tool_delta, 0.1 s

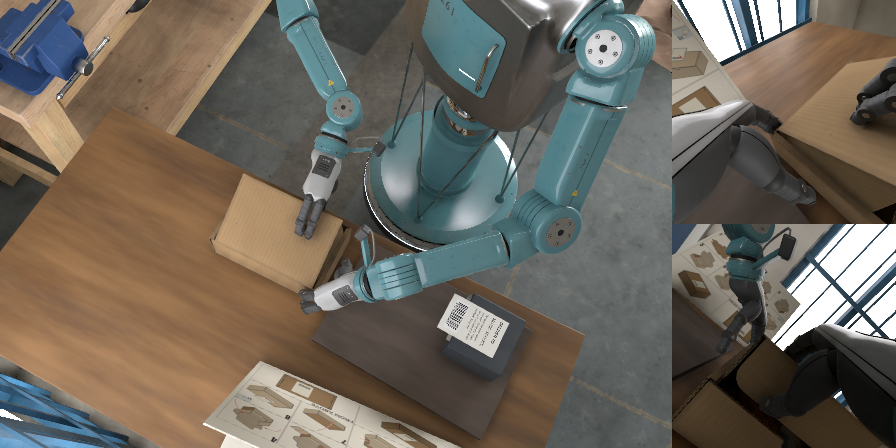R -6 1140 475, -20 85 -49, -33 -53 -78, 55, tips 15 12 124, 21 82 125, 4 82 125. L 20 1187 375, -15 83 53, 77 -23 59, 89, tips 15 5 124, 21 -98 125, 5 -99 125. Base. Camera 1252, 3 92 38, 100 -3 0

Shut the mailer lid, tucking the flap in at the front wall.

R499500502500500500485t500505499i500496500m500497500 L500500500500500500501t500500500i500500500m500500500 B500500500
